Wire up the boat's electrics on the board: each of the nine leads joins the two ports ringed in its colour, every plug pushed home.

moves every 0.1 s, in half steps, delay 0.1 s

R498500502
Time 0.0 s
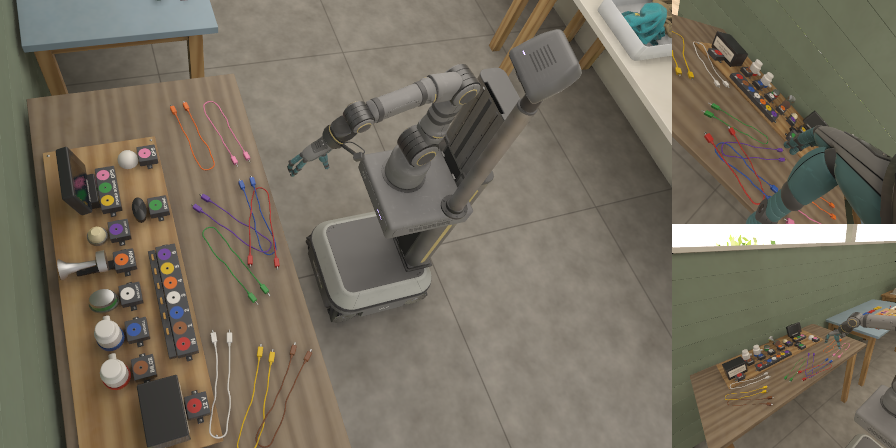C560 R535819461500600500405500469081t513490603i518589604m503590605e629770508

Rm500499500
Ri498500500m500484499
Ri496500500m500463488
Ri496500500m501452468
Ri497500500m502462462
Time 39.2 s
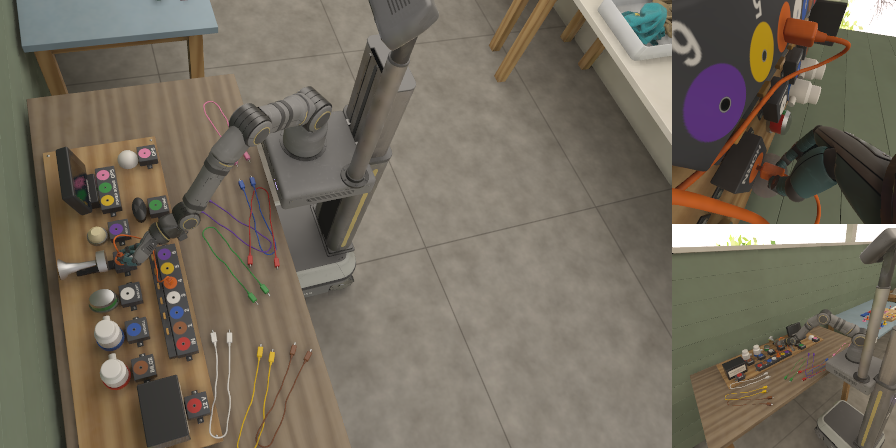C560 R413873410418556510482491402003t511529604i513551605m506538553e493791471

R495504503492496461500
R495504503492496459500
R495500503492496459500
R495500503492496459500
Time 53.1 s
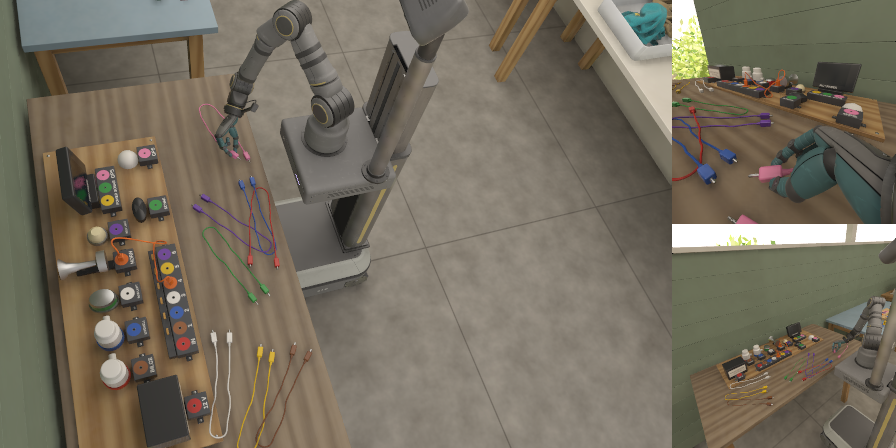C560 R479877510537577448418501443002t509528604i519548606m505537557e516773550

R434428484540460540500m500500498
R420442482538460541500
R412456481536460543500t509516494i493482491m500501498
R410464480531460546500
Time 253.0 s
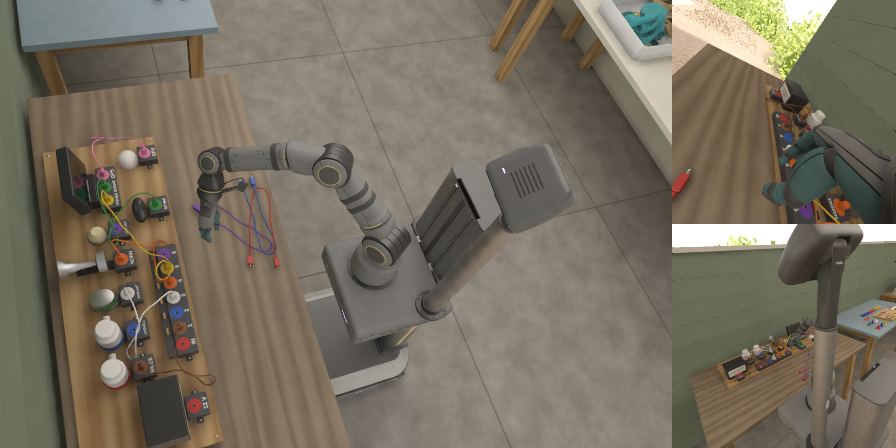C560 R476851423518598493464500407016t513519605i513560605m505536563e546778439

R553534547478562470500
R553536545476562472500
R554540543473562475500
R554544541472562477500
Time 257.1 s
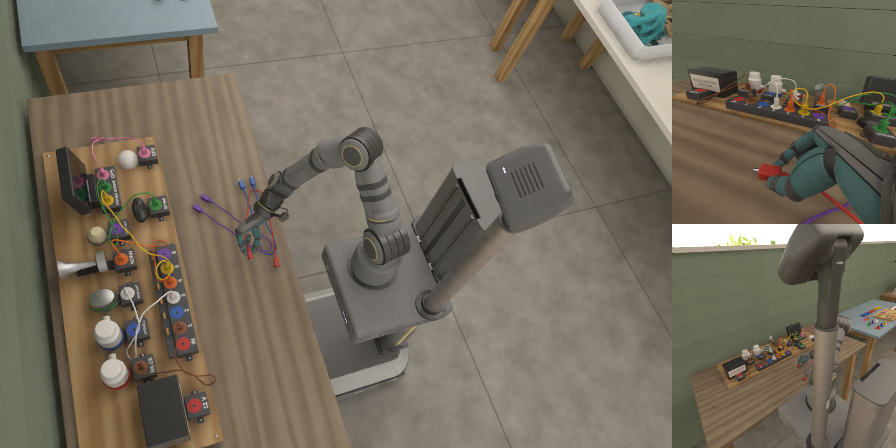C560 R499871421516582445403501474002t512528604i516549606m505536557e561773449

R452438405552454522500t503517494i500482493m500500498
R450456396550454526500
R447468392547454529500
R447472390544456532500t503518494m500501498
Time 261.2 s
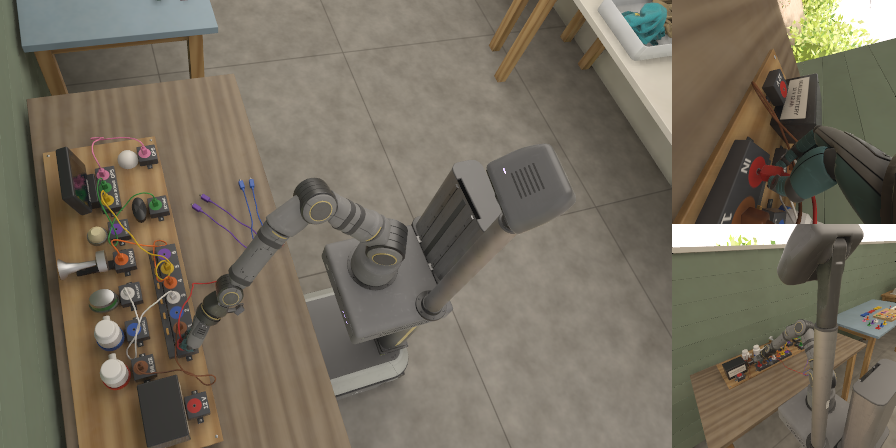C560 R463872353450586509481500402003t512528604i513550606m505537553e535782414

R495506503492500455500
R495506503491500457500
R497502503493500468500
hold
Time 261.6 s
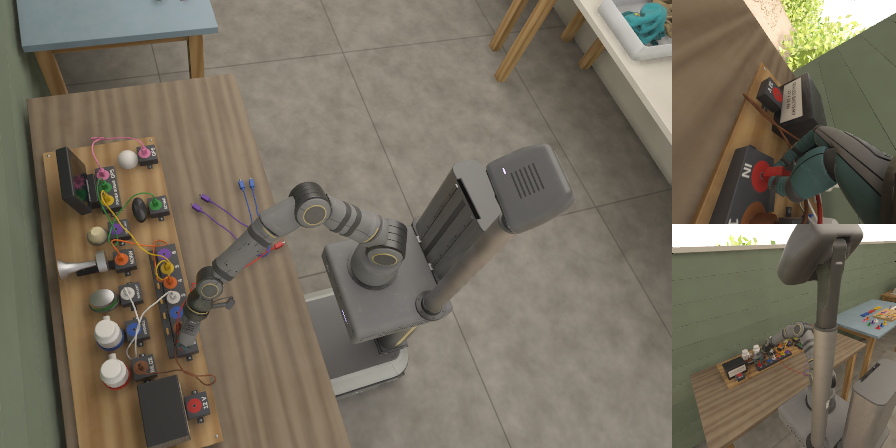C560 R462873353475597505481500402003t511528604i513550606m505537553e532785414

R500504502
hold
hold
hold
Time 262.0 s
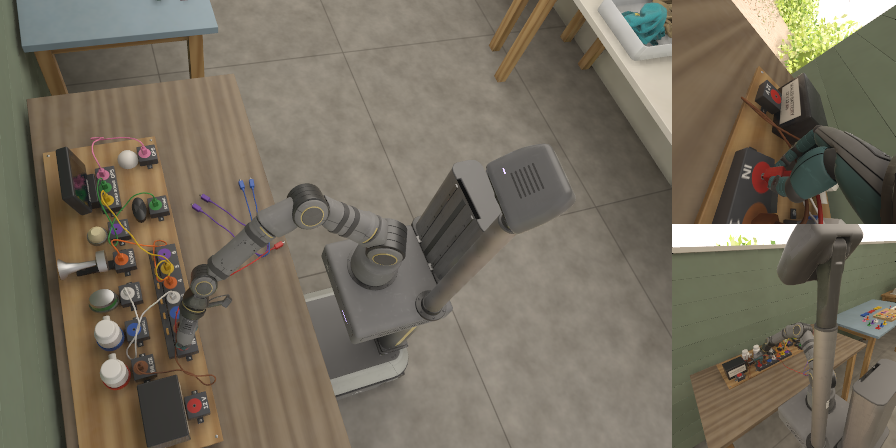C560 R462873353479598503481499402003t511528604i513550606m505537553e531787413

hold
hold
hold
hold
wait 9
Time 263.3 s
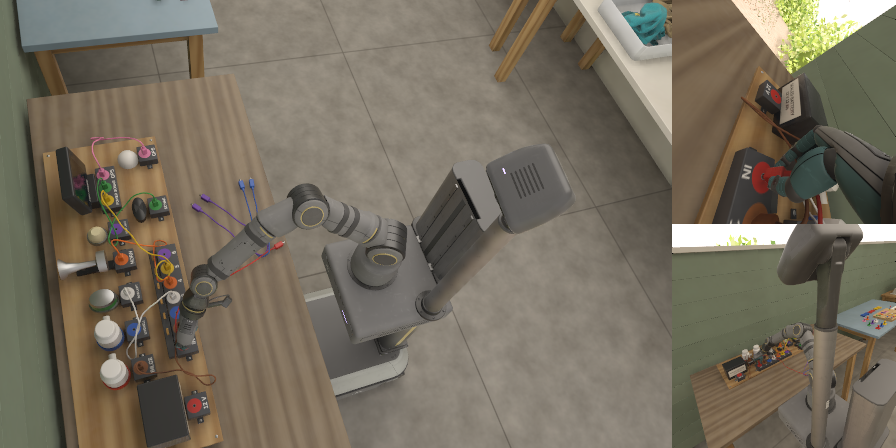C560 R462873353479598503481499402003t511528604i513550606m505537553e531787413

hold
R503502503498500500500
R505502503496500499500t504525490i505474487
R503508505494500499500t505530486i506469483
R503514503494498499500
R503520505492500500500t506530485i506469482
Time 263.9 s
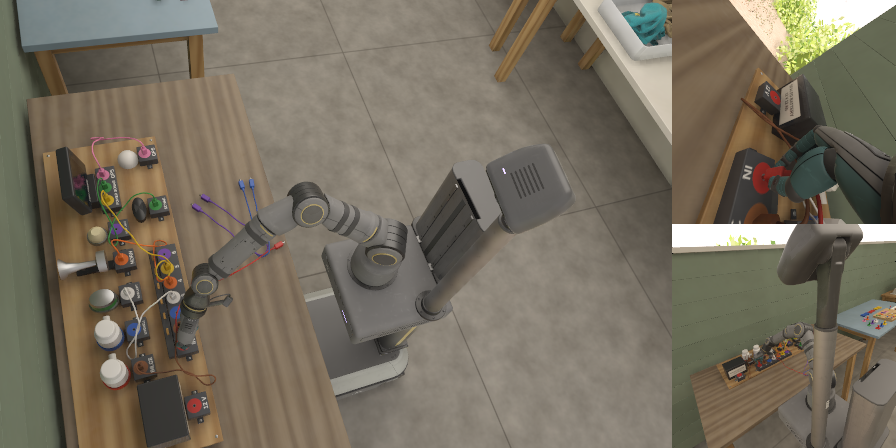C560 R463873353479598501481497402002t511529604i513550606m505537553e531787415

R505520505489500502500
R507520504496500499500
R506522501502500498500
R502524502498500498500
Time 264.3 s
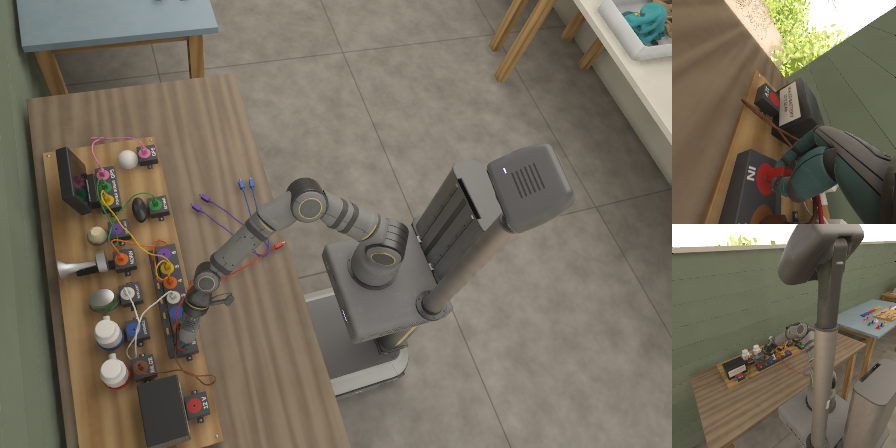C560 R463874353478597496481492402001t507530603i514549606m505537552e530789419

R498522508492500500500
R495522505496500499500
R495516503507500497500
R498516500511500496500
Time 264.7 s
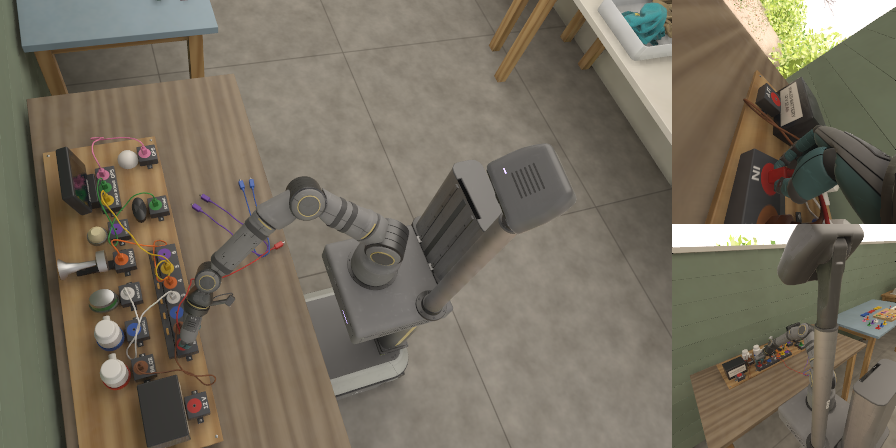C560 R464876353477597494481489402000t504530603i514548605m505538552e530791421

R502514500509500496500
R500508500
R500502502
hold
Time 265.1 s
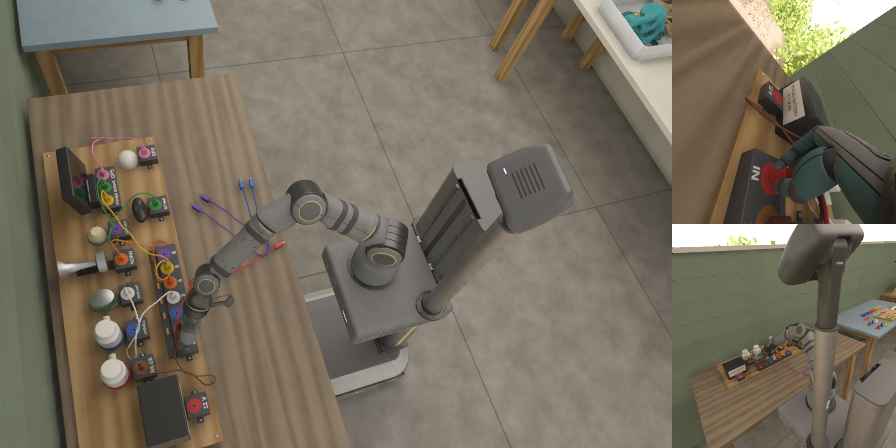C560 R463876353479598499480494402000t503530603i515547605m505537552e530789417

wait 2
R500500502t512527488i504474486m500500501
R500496502t510513496i501488495m500500504
R502490500t509496501i499505500m500499508
R506476501502498500500t509490501i498511500m500499506
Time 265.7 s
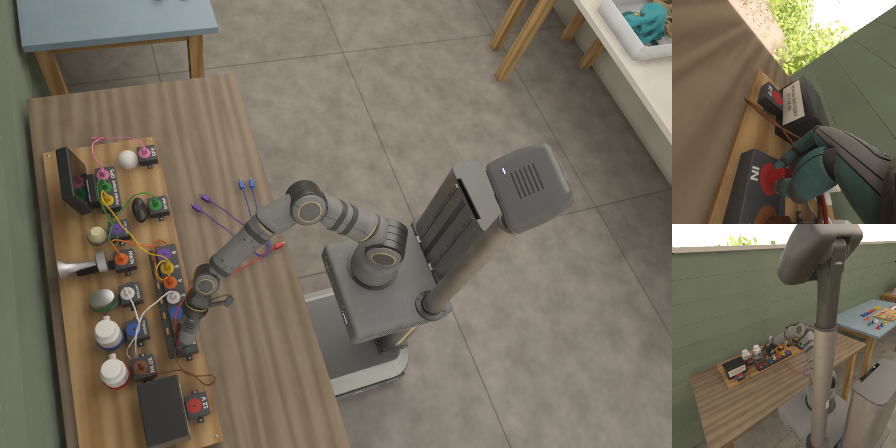C560 R463875353479598499481495402001t504529603i514548605m506537554e531789417

R513438505501492496500t509490501i498512500
R522404513500484490500t507491500i499510500m500500503
R532400540500474482500t502497500i500504500e531456515
R540418568501464476500t499500500i501500500
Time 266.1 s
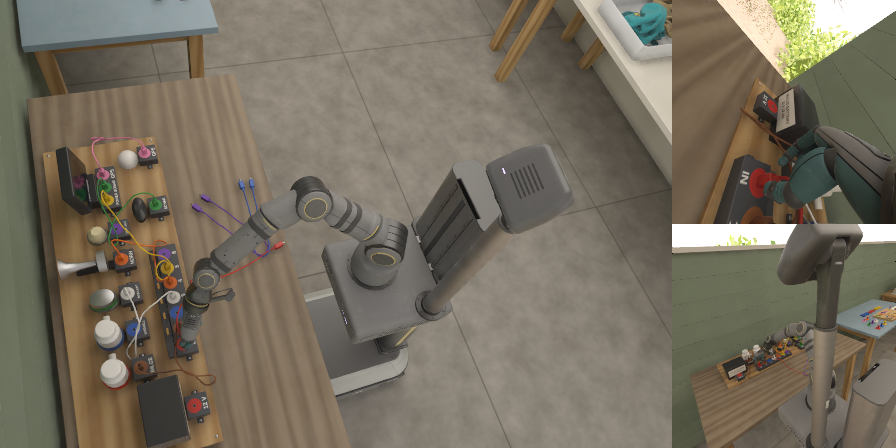C560 R466866354481598498485496401016t514520604i512560605m506536560e534784418

R546450596502458474500i500498500m500501502
R547478611502456472500
R547500619504456472500
R545510619507456471500
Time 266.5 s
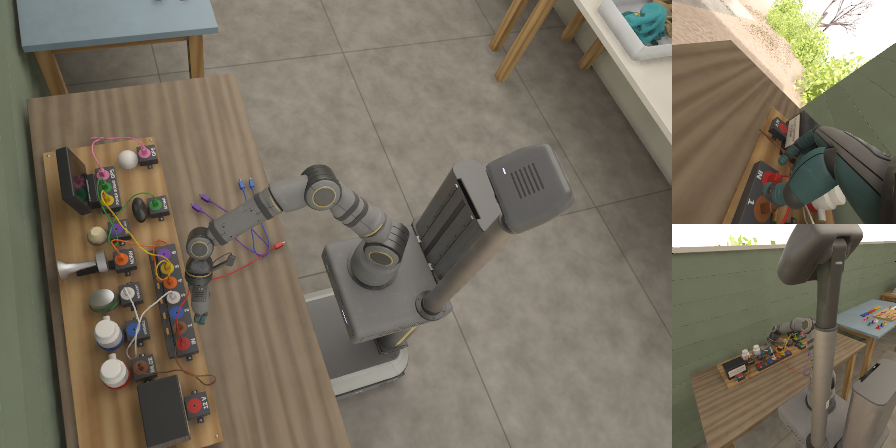C560 R475855372499600497512497401016t513519604i513559605m506537562e537781426

R545518619509456471500
R545522619510456474500
R545532617514456474500
R545542609516456475500
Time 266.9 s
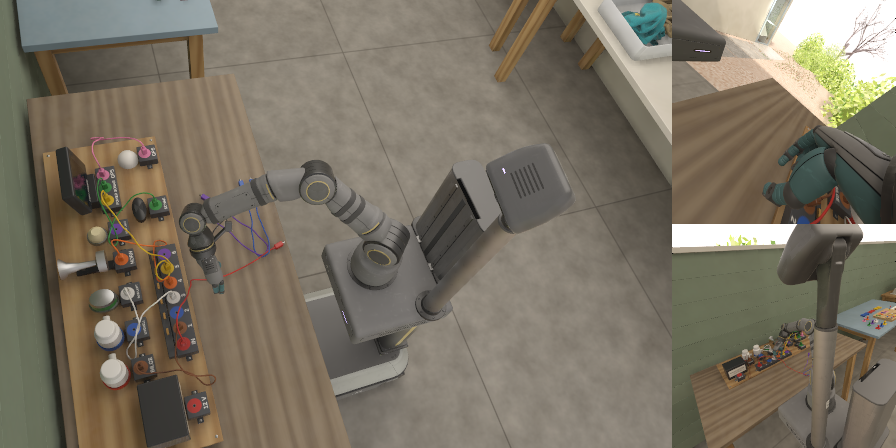C560 R483857391514599503535498406016t513519604i513559605m506537563e536785429

R539560589515458477500
R532574567515462481500
R522576540511474486500
R514564520508486494500
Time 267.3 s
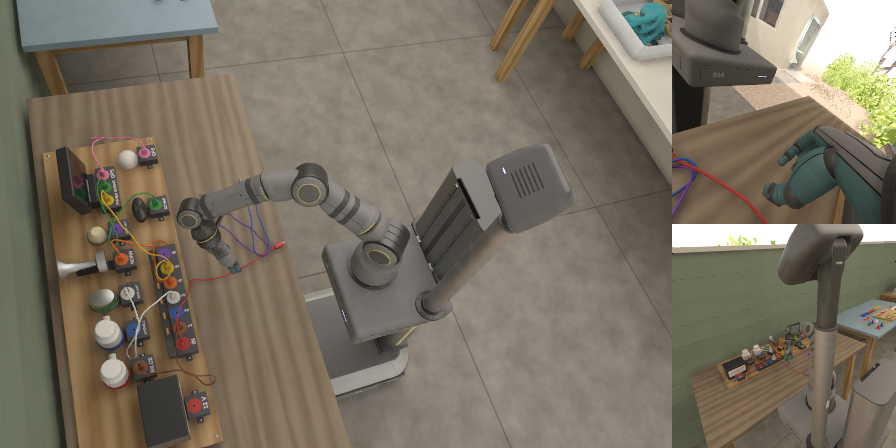C560 R491867408525595517558499419016t513519604i513559605m506537563e532792431

R506540508
hold
hold
hold
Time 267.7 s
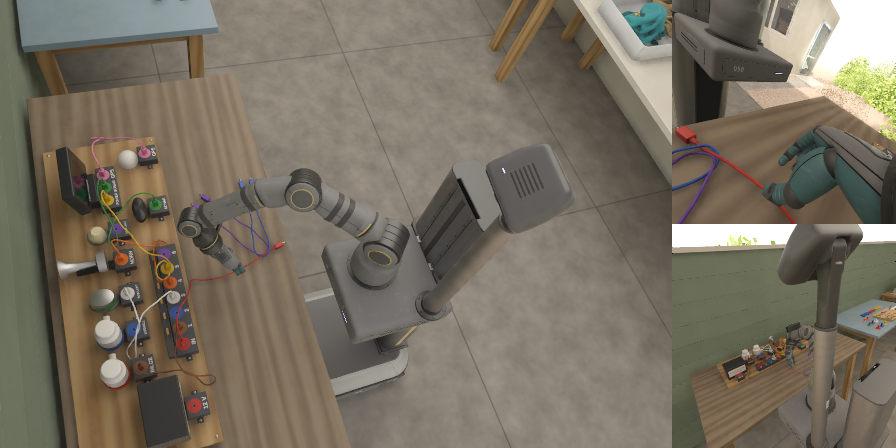C560 R493876411527594522563500422016t513519604i513559605m506537563e530797430

R510506509
R523516517
R533526526
R538532529
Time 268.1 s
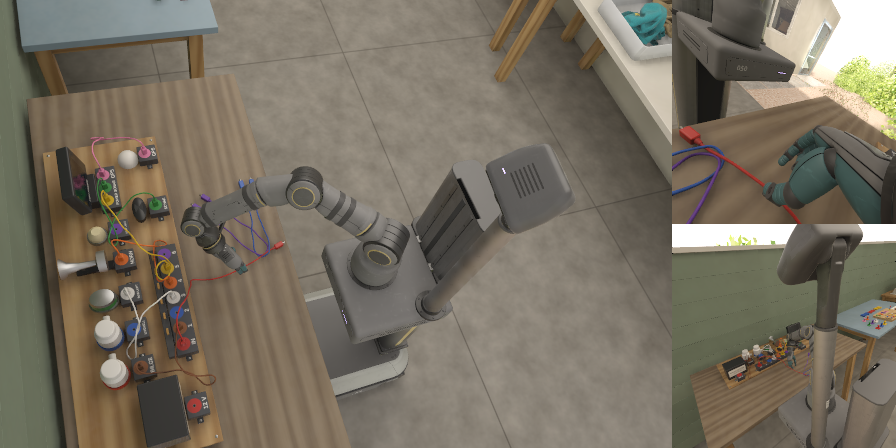C560 R495878413526594522563500423016t513519604i513559605m506537563e530796431

R535536528
R530536523500502500500
R519532515
R510524509
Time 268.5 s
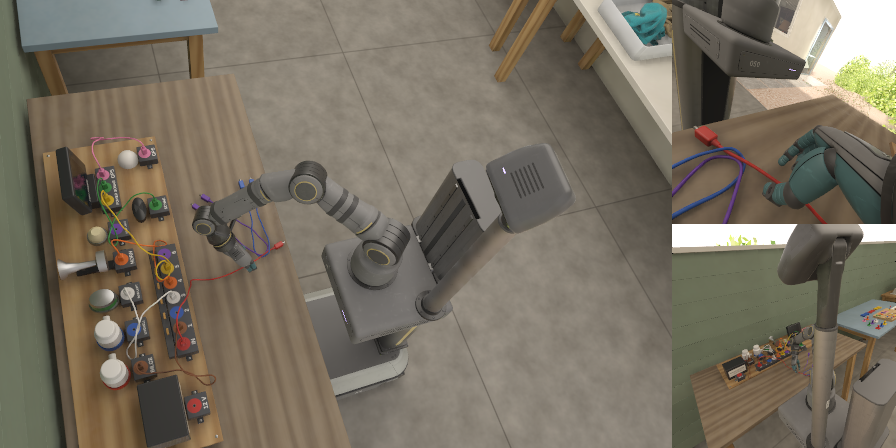C560 R501884418527594522563500422016t513519604i513559605m506537563e532795435

hold
hold
R500500500
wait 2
Rt500504500i500495500
hold
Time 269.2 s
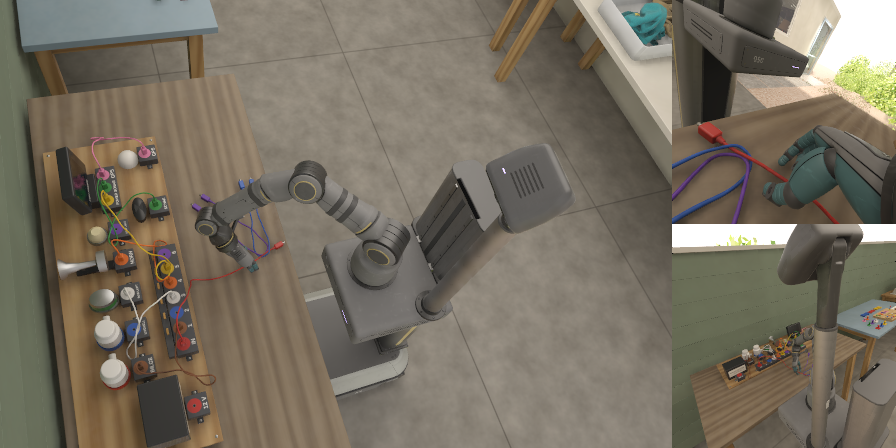C560 R502887419527594522562500422016t513519604i513559605m506537563e532796436

Rt500504500
Rt500504500i500495500
Ri500495500
Rt500503500
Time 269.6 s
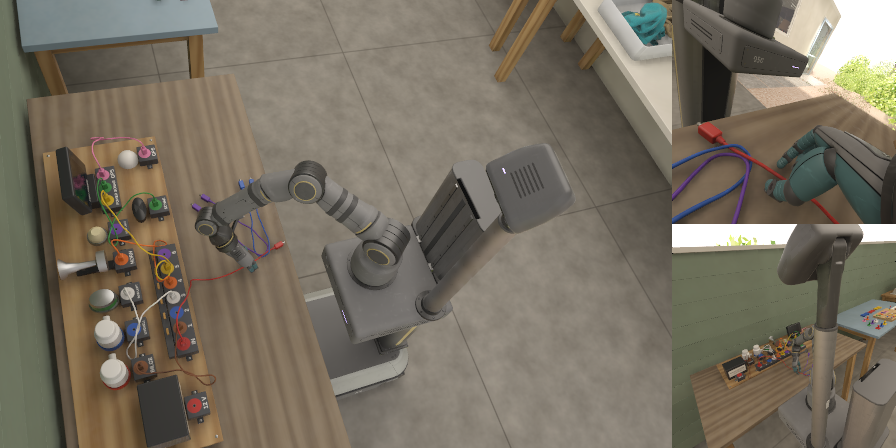C560 R502887419527594522562500422009t513524604i513554605m506537563e532796436

Rt500504500i501495500
Ri501495500
Rt500504500i501495500
Rt500504500i501495500
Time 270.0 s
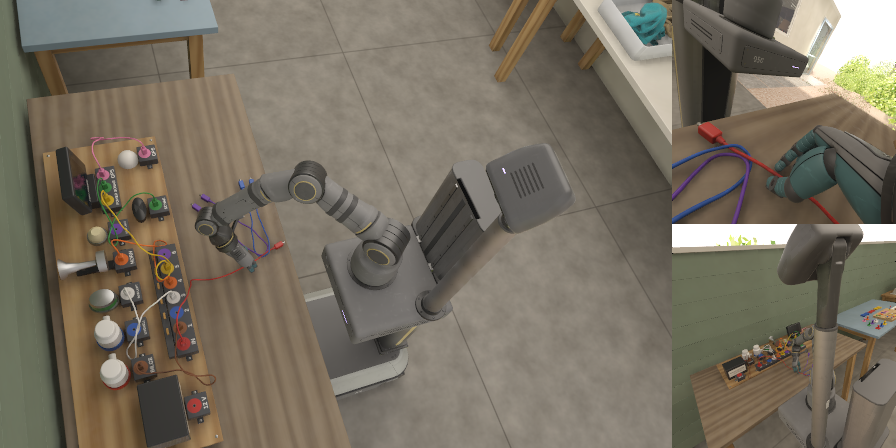C560 R502887419527594522562500422003t513528604i513548606m506537563e532796436

Rt500504500i501495499
Rt499504500i500495499
R502494502t499505500i500495499
R503484505498500502500
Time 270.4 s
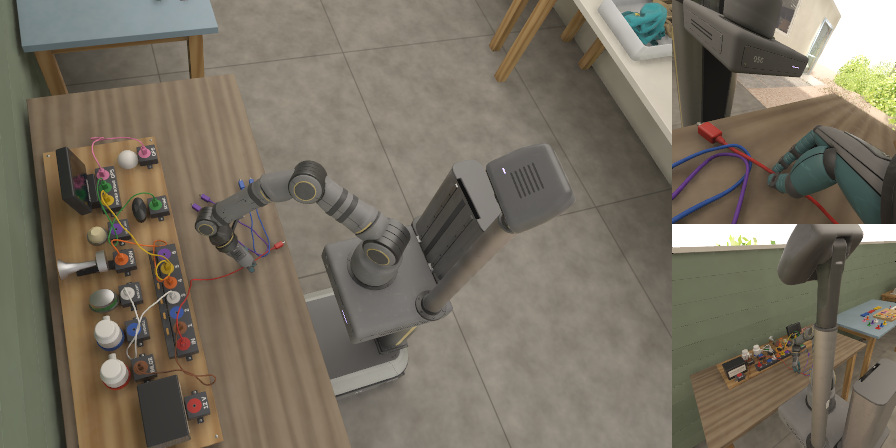C560 R502887419527594522562500422000t513531605i514545606m506537563e532796436

R508466510494500507500t500506500i501494499
R513446515486500517500t500508499i501494498
R516432520480500526500t500506498
R517426522475500529500t501510496i502489496m500499498
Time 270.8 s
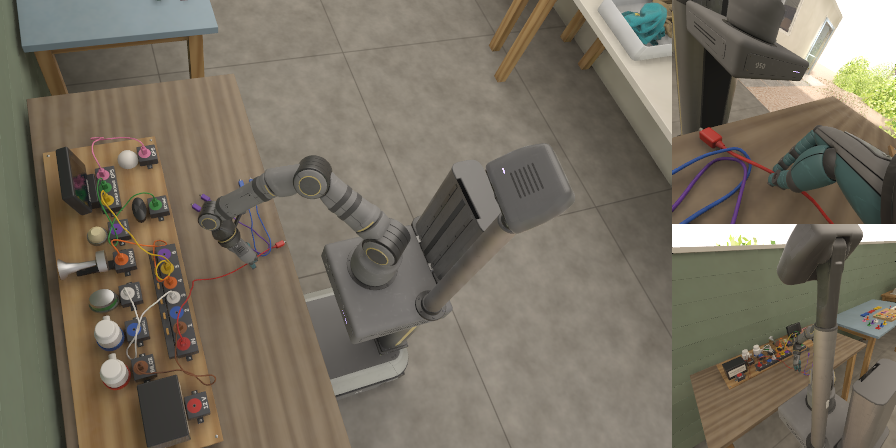C560 R503881420522596518563500422000t512533606i514546606m506537563e536790438

R517426522474500531500t502513495i503484494m500500497
R516426522474500531500
R514426522474500531500m500500497
R514426522475500529500i500485494m500500497
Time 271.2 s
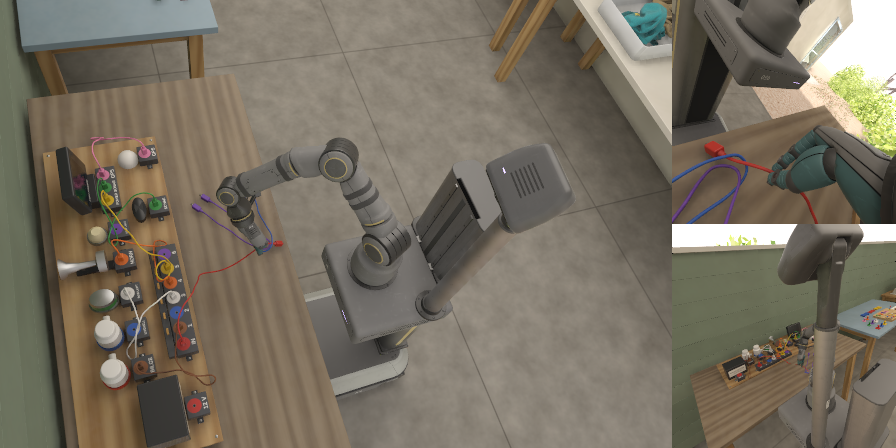C560 R506868424502600502562500422000t514532606i516545606m506537560e550777443

R514428520475500527500
R513432517480498524500m500500497
R509442516486500517500
R506452512492500508500m500500497
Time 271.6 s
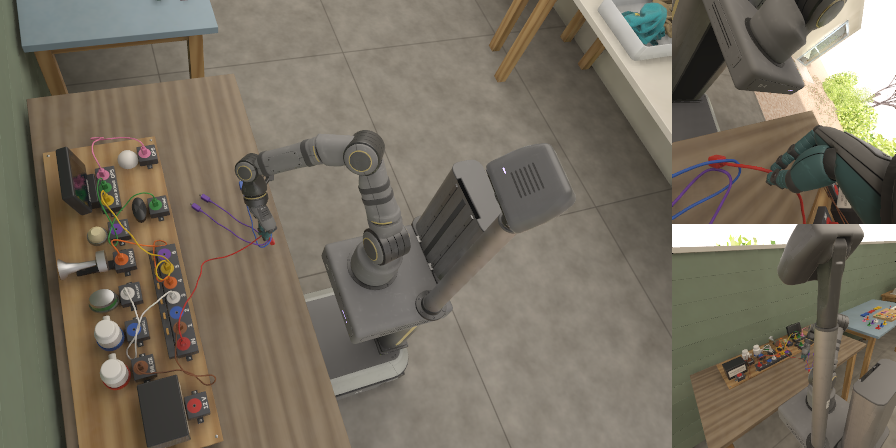C560 R508854427484598487563500422000t515532606i517544606m506537557e563768443

R502466509
Rm500500498
R500494502m500501498
hold
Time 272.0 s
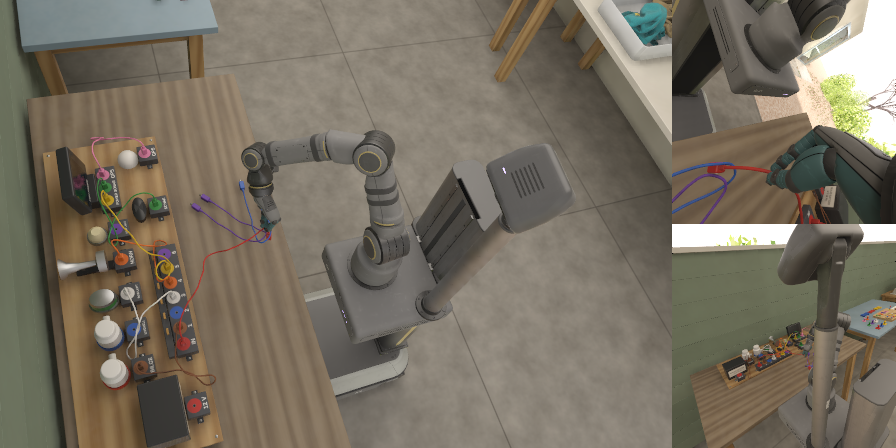C560 R509847429480597484563500422000t515532606i517544606m506537554e567765441

hold
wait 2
R498500498
hold
hold
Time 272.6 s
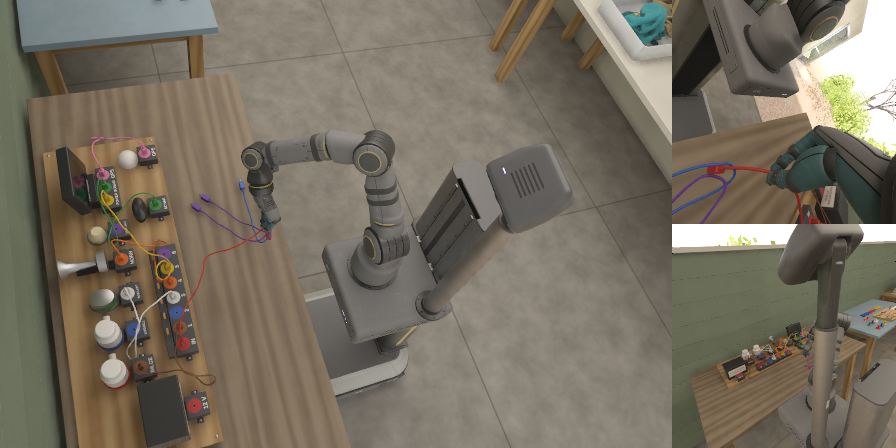C560 R509847429480597484563500422000t515532606i517544606m506538553e567765441

R498500500
hold
hold
R476494486500504498500
R450488474503510497500
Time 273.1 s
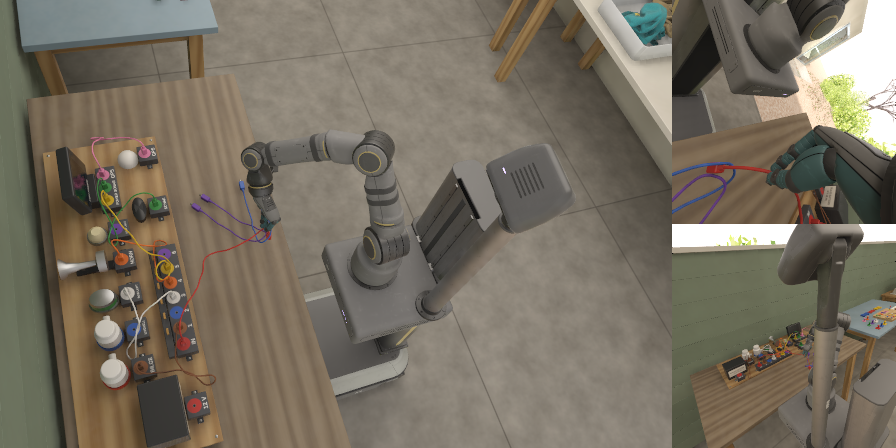C560 R508847428480597484562500422000t515532606i517544606m506538553e567766441

R428482463503516495500
R423480460505520495500
R423480458505520495500
R427480461503520495500
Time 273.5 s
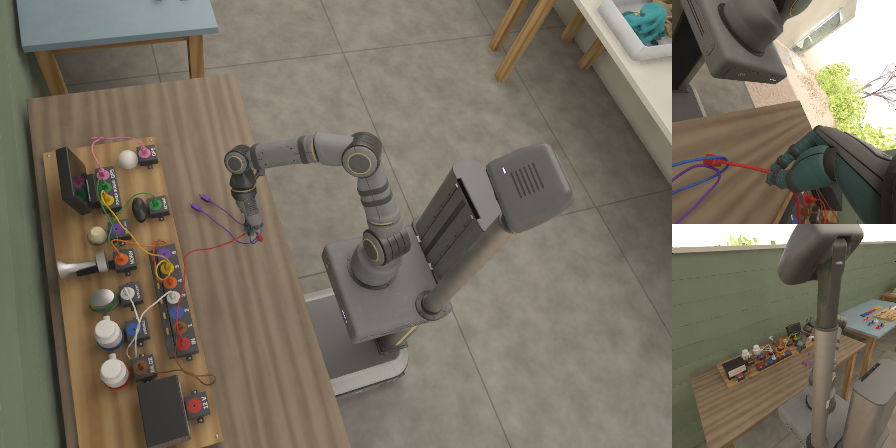C560 R496844422482598488554500416000t515532606i517544606m506538553e561768441

R436484465503516495500
R447486474503512497500
R467490482
R485494493500504500500
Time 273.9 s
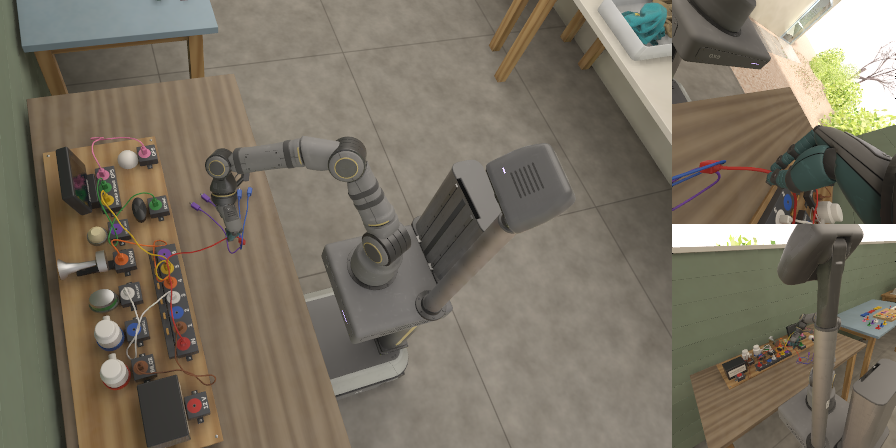C560 R485841416484598492546500411000t515532606i517544606m506538553e553773440

hold
R500500500
hold
hold
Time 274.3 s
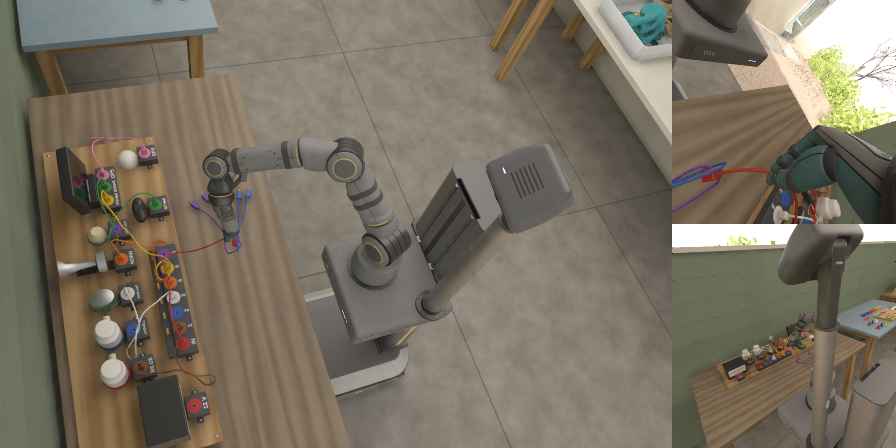C560 R484841415484598492545500411000t515532606i517544606m506538553e552773440

hold
hold
hold
hold
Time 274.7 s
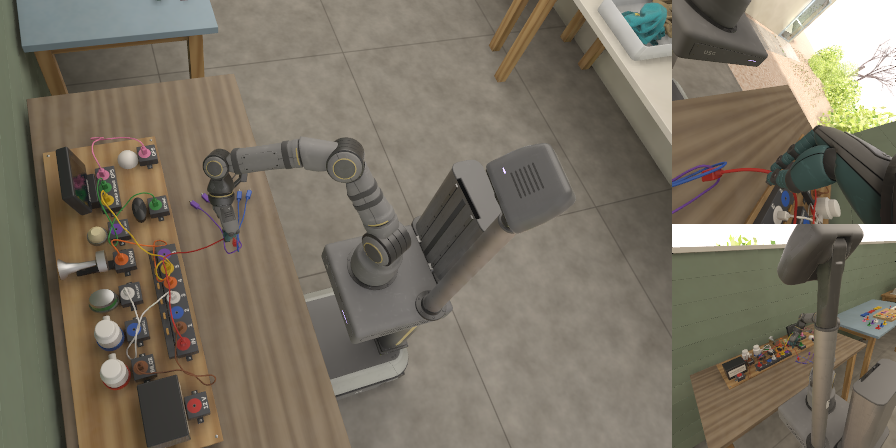C560 R484841415484598492545500411000t515532606i517544606m506538553e552773440

hold
R502524500
R505548503500502498500
R509568504503506495500
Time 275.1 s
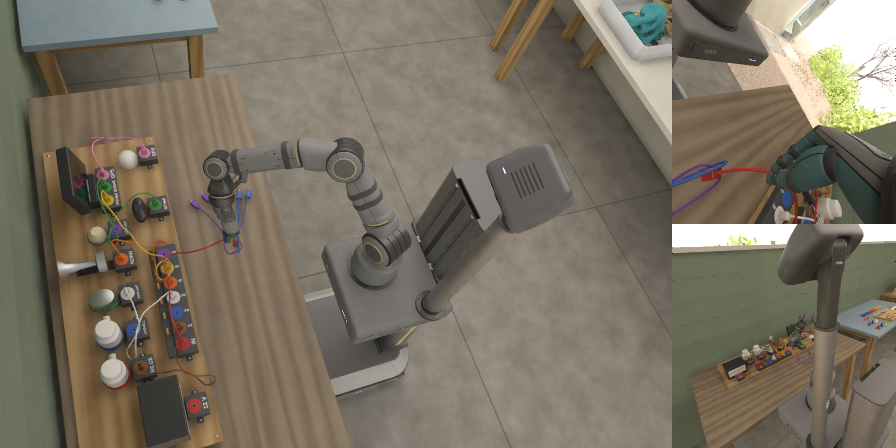C560 R484844415484598492545500411000t515532606i517544606m506538553e551773440

R516572504504510491500
R531570501505512489500
R545562500505514487500
R560548497505514487500
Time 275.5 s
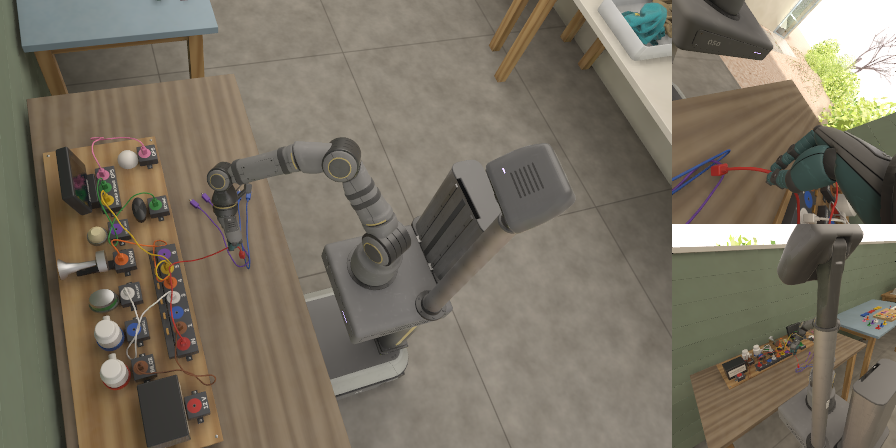C560 R488857416490599495539500408000t515532606i517544606m506538553e550776442

R569536495505514487500
R573534496505512489500
R572536498505512489500
R566538499505512489500
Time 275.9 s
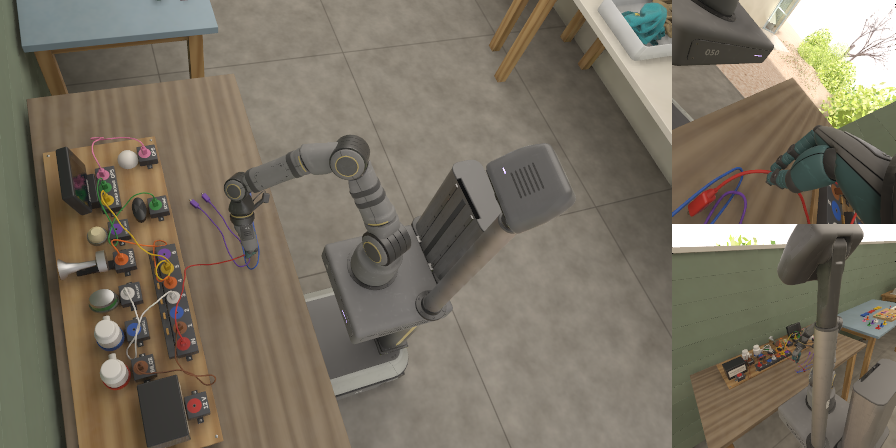C560 R501864416497600499531500405000t515532606i517544606m506538553e554773441

R560536499505510489500
R549532499
R537522498
R519502496
